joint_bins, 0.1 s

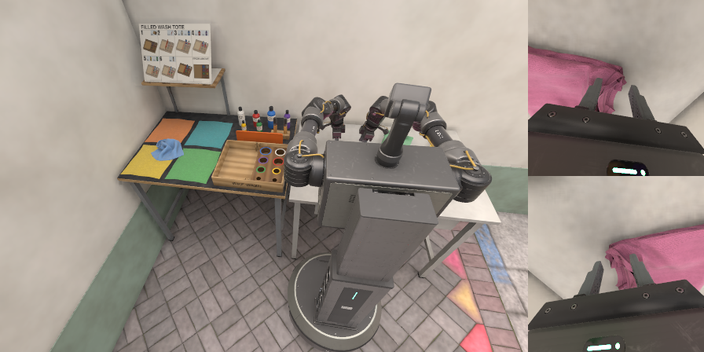R joints 89 0 -121 47 -55 22 57, 676 -78 836, 8 16 -98, -100 4 -8, 48. L joints 89 -4 -123 43 -54 24 55, 680 62 836, 9 -15 -98, 100 -2 9, 48. Torso joints 726. Base. Camera -543 241 1855, 65 15 -74, 17 -98 -6

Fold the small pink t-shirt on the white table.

129 130 129 133 129 124 129 111 129 127 128 127 127 129 128 111 128 128 128 128
